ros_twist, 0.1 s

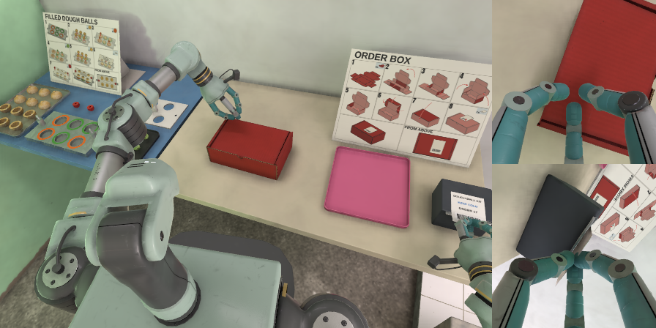R 384 -561 885, 93 -16 -32, 32 -4 95, 0, tips 0 -8 146, 6 4 146, -5 4 146. L 670 88 931, 2 -51 -86, -78 -54 31, 14, tips 0 15 146, 13 -7 146, -13 -8 146. Base. Camera -82 -161 1593, 62 19 -76, 20 -98 -8

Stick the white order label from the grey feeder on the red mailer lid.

right_twist: {linear: {x: -0.023, y: 0.008, z: 0.089}, angular: {x: 0.03, y: 0.21, z: 0.00}}
right_gripper: {position: 0.010}
right_thumb: {thumb_x: 0.000, thumb_y: 0.000, thumb_z: 0.000}
right_index: {index_x: 0.000, index_y: 0.000, index_z: 0.000}
right_middle: {middle_x: 0.000, middle_y: 0.000, middle_z: 0.000}
left_twist: {linear: {x: 0.000, y: 0.000, z: 0.000}, angular: {x: 0.00, y: 0.00, z: 0.00}}
left_gripper: {position: 0.014}
left_thumb: {thumb_x: 0.000, thumb_y: 0.000, thumb_z: 0.000}
left_index: {index_x: 0.000, index_y: 0.000, index_z: 0.000}
left_middle: {middle_x: 0.000, middle_y: 0.000, middle_z: 0.000}
cmd_vel: {linear: {x: 0.000, y: 0.000}, angular: {z: 0.00}}
